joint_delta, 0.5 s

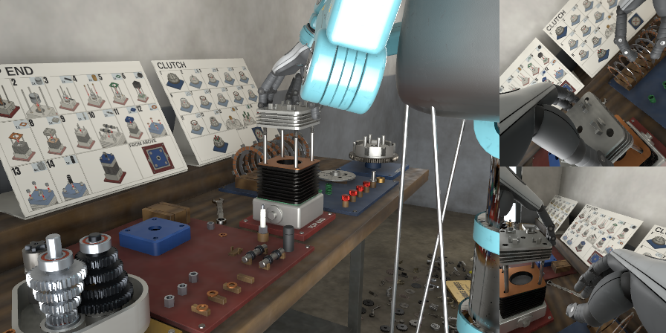R joints 50 4 -28 35 79 -71 -53, 515 -29 210, -32 39 -86, 52 84 19, 21, tips 15 29 125, 21 65 125, 4 65 125. L joints 15 8 -39 114 -16 -98 53, 410 104 229, 0 0 -100, -95 -31 0, 96, tips 19 4 125, 21 -115 119, 3 -104 126. Torso joints 512. Base. Camera -312 704 340, 80 -55 -23, -57 -82 -1

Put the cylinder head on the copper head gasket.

R499501500502500500501499t501501500i500500500m500500500 L498500499495498505502487t498479502i500501500m502527499 B500500500
